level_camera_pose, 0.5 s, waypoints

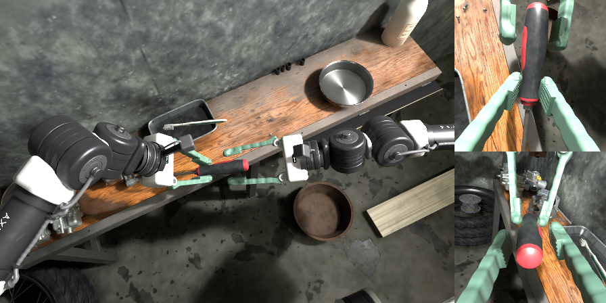R -23 678 229, -98 20 -6, -13 -37 92, 48. L -91 683 223, 53 84 12, 3 13 -99, 22. Camera 805, -5 93 37, 100 5 0
R494669307402520494487463592048 L477671306553584512503513401022

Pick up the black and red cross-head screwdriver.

R494669307402520494487463592008 L477671306553584513503513401000
